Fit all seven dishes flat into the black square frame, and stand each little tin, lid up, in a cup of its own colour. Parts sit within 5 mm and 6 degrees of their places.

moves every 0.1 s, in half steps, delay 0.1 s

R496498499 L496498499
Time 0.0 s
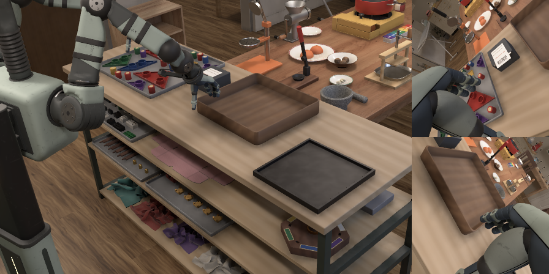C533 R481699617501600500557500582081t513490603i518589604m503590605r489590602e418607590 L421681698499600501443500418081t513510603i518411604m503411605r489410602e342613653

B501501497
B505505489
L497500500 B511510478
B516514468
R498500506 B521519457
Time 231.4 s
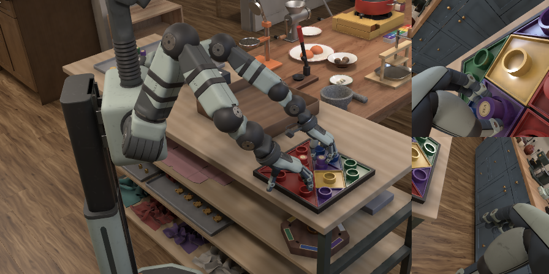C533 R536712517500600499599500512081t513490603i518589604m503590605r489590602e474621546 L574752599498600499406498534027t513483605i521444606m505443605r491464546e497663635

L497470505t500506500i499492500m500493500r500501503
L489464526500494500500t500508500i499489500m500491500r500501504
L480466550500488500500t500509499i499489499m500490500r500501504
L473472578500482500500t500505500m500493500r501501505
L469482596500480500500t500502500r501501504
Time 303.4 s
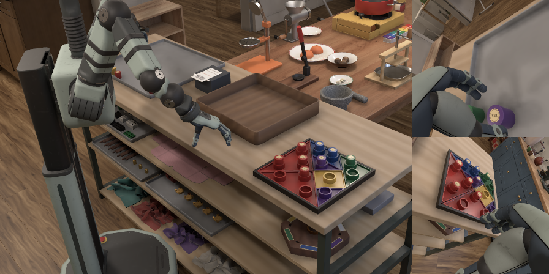C533 R486713578500600499599500512081t513490603i518589604m503590605r489590602e424621606 L398748865500600500479500402049t512491605i520429605m505430605r492466556e386666779

hold
hold
hold
hold
L493502496t500498500i500503500m500502500
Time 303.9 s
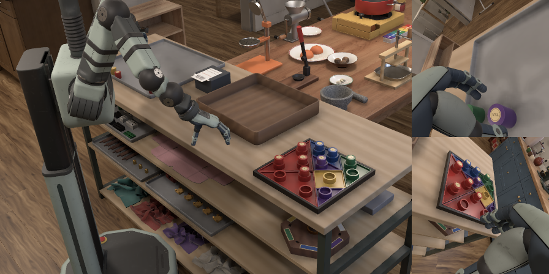C533 R486713578500600499599500512081t513490603i518589604m503590605r489590602e424621606 L398748865500600500479500402049t512491605i520429605m505430605r492466556e386666779

L488508497499500502500t500496500i500505500m500505500
L491514496i500505500m500505500
L495518496502500501500t500496500i500505500m500505500
L499518497t500496500i500505500m500505500
L499516497t500496500i500505500m500505500
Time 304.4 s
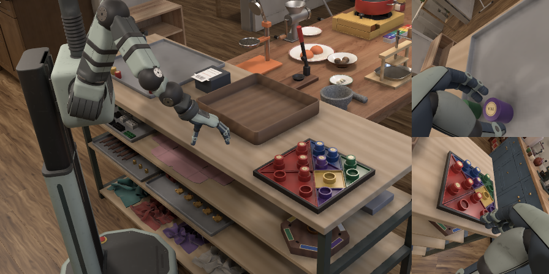C533 R486713578500600499599500512081t513490603i518589604m503590605r489590602e424621606 L396753865499600500479500402038t512487605i520436605m505436605r492466556e385668780

L497510496t500496500i500505500m500505500
L496504498t500495500i500505500m500505500
L498502499t500495500i500505500m500505500
Lt500494500i500505500m500505500
Lt500499500i500503500m500505500
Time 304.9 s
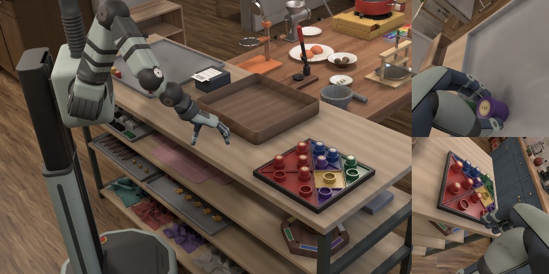C533 R486712578500600499599500512081t513490603i518589604m503590605r489590602e424621606 L396755865499600500479500402026t513481605i520443606m505444606r492466556e385670780

L499494497t500494498m500502499
L499490497t501488497i499504499m500504498r500500498
L497482496t502482495i499506498m500505497
L497470496t501484496m500506497r500500497
L500458496i499508498m500508497
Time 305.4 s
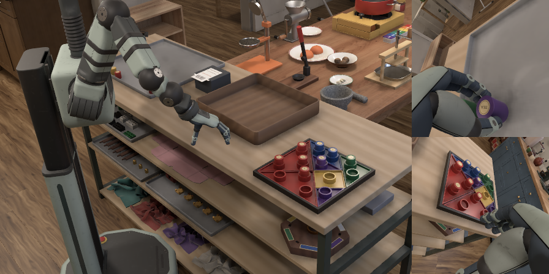C533 R486712578500600499599500512081t513490603i518589604m503590605r489590602e424621606 L396751865499600500479500402024t513480604i520443605m505444605r492466553e386667779

L511448486500504500500r500500498
L527444471500508500500r500500498
L551456451500516500500
L568474433500522500500r500500498
L575482423500524500500
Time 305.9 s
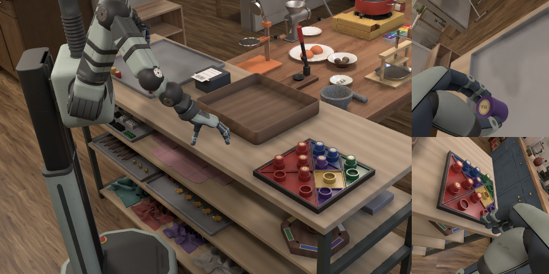C533 R486713578500600499599500512081t513490603i518589604m503590605r489590602e424621606 L409740853499600501466501406023t512480604i520444605m506444605r492466550e392653773

L574486421498524499500r500500498
L573488420498524499500
L571488419500524500500
L572488417500524500500r500499499
L570488416500524500500
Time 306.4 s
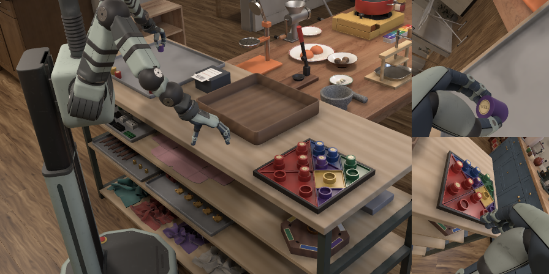C533 R486712578500600499599500512081t513490603i518589604m503590605r489590602e424621606 L429737831499600501446500416023t512480604i520444605m506444605r492466548e401642763

L566488414498524499500
L565488412498526499500
L565486412500526500500t502485497m499507498r500499499
L563486413500524500500
L561488407500524500500
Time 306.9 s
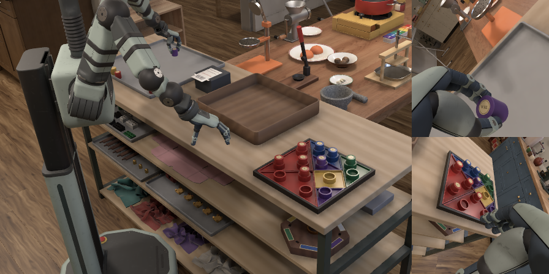C533 R486712578500600499599500512081t513490603i518589604m503590605r489590602e424621606 L447734807499600501428500431023t513480605i520444605m505444605r492464547e409634751

L559488406498526499500
L556488407498526499500
L554488408500524500500
L552488407500524500500
L554490404498526499500
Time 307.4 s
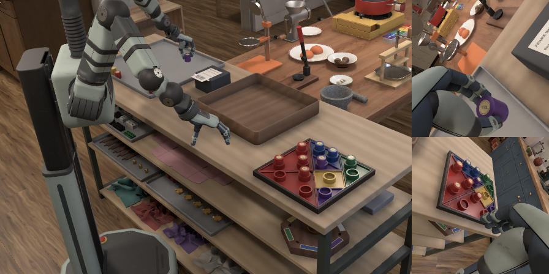C533 R486713578500600499599500512081t513490603i518589604m503590605r489590602e424621606 L463732782499600501413500450023t513480605i520444606m505444605r492464547e414629738

L552492403499526497500
L548496401500526500500
L546498402500524500500
L544498401500524500500
L542496400498526499500
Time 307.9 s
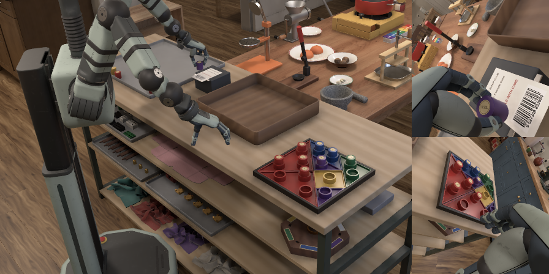C533 R486713578500600499599500512081t513490603i518589604m503590605r489590602e424621606 L476732755499600501404500472023t513480605i520444606m505444605r492464547e419628724

L539498401498526499500
L537500400500524500500
L537500398501524498500
L534500394499526497500
L531502395498526499500
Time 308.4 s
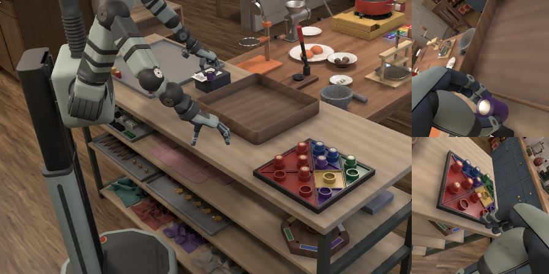C533 R486713578500600499599500512081t513490603i518589604m503590605r489590602e424621606 L487732726500600501400500496023t513480605i520444606m505444605r492464547e423628711

L529504399500524500500t500485496
L528504398500524500500
L526502397498524499500e510510471
L525502394498526499500e511510487
L522502395498526499500e513512495
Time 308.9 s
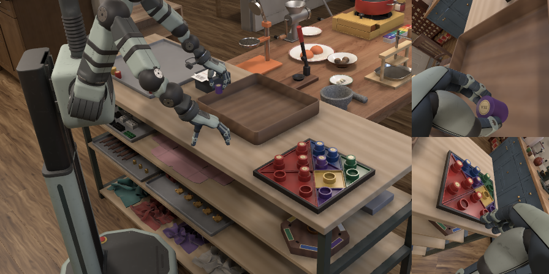C533 R486713578500600499599500512081t513490603i518589604m503590605r489590602e424621606 L494733700500600500401500517023t512480605i520444605m505444605r492464547e426631701

L520504396500524500500e514514489
L518502395501524498500e519518489
L516502394499524497500e521522493
L514502393498524499500e524526492
L512504393500524500500e527530491
